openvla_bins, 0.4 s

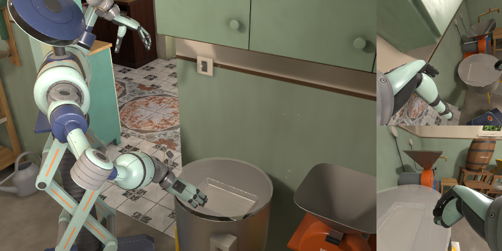R 40 271 1468, 46 56 69, 69 27 -68, 14, tips 14 33 124, 24 66 125, 6 58 125, -10 40 64. L -210 -291 1524, 3 86 50, -98 12 -15, 96, tips 15 12 123, 21 -106 124, 4 -106 125, -13 -107 122. Camera 1858, -3 -87 -50

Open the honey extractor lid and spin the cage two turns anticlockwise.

134 67 108 95 126 140 0 128 128 128 128 128 128 128 127 128 128 128 124 128 128 128 128 128 128 255 128 128 128 128 128 128 128 128 128 128 128 128
